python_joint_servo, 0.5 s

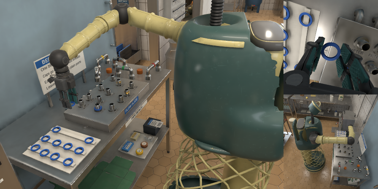R joints 103 20 74 99 101 77 -93, 709 77 127, 0 0 -100, -19 -98 0, 38. Torso joints 629. Base. Camera 51 925 750, 27 -81 -51, -96 -28 -6
arm.servo_j([1.803, 0.356, 1.298, 1.730, 1.761, 1.353, -1.629])
arm.gripper.move(0.038)
torso.move(0.629)
base.move(0.000, 0.000, 0.000)

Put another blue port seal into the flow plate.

arm.servo_j([1.800, 0.517, 1.262, 1.809, 1.725, 1.345, -1.710])
arm.gripper.move(0.035)
torso.move(0.627)
